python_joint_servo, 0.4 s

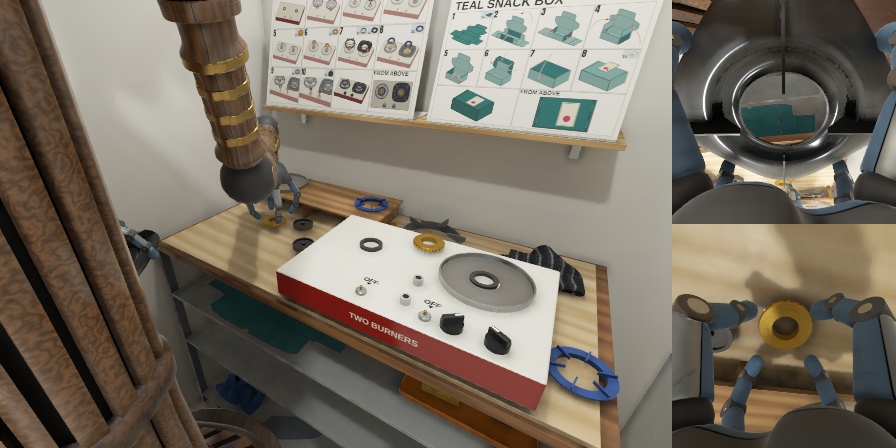R joints -5 15 -8 82 2 -97 -15, 641 -131 856, 0 0 -100, 88 47 0, 94, tips 0 -57 179, 56 0 179, 0 57 179, -57 0 179. L joints -5 -49 -6 138 0 -81 -71, 220 166 906, 14 -10 -98, -17 98 -13, 195, tips 0 126 167, 127 0 167, 0 -127 167, -127 0 167. Torso joints 576. Base. Camera -374 -473 1362, 88 11 -47, 12 -99 -1
right.servo_j([-0.082, 0.263, -0.142, 1.427, 0.040, -1.687, -0.269])
right.gripper.move(0.094)
right.move_thumb(0.000, -0.057, 0.179)
right.move_index(0.056, 0.000, 0.179)
right.move_middle(0.000, 0.057, 0.179)
right.move_ring(-0.057, 0.000, 0.179)
left.servo_j([-0.086, -0.853, -0.110, 2.414, -0.004, -1.406, -1.239])
left.gripper.move(0.195)
left.move_thumb(0.000, 0.126, 0.167)
left.move_index(0.127, 0.000, 0.167)
left.move_middle(0.000, -0.127, 0.167)
left.move_ring(-0.127, 0.000, 0.167)
torso.move(0.576)
base.move(0.000, 0.000, 0.000)

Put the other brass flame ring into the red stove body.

right.servo_j([-0.100, 0.257, -0.125, 1.403, 0.033, -1.657, -0.127])
right.move_index(0.057, 0.000, 0.179)
left.servo_j([-0.086, -0.853, -0.110, 2.416, -0.005, -1.408, -1.239])
left.move_thumb(-0.006, 0.085, 0.178)
left.move_index(0.061, 0.000, 0.180)
left.move_middle(0.001, -0.061, 0.179)
left.move_ring(-0.064, -0.002, 0.179)
